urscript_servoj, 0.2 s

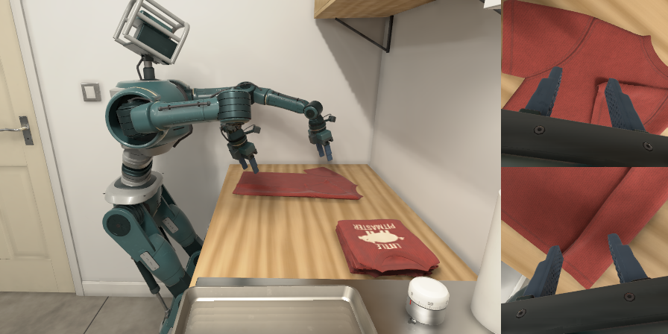R joints 100 20 -110 122 -116 59 -111, 376 28 929, 31 31 -90, 68 -74 -2, 54. L joints 96 6 -120 38 101 -65 53, 694 149 940, 31 12 -94, 35 -94 0, 52. Torso joints 394. Base. Camera 400 -1156 1329, -2 95 -32, 100 1 -1
servoj([1.7394, 0.3534, -1.9143, 2.1312, -2.0180, 1.0242, -1.9406]) # right
rq_move(129) # right
servoj([1.6780, 0.1050, -2.0921, 0.6647, 1.7707, -1.1361, 0.9199]) # left
rq_move(135) # left
set_torso([0.394])
set_base([0.000, 0.000, 0.0000])

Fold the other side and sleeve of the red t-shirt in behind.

servoj([1.6997, 0.2452, -1.9117, 2.0809, -2.0861, 1.0327, -1.8698]) # right
rq_move(138) # right
servoj([1.6332, 0.0999, -2.0782, 0.5694, 1.7706, -1.1320, 0.8376]) # left
rq_move(142) # left
set_base([0.000, 0.000, 0.0001])
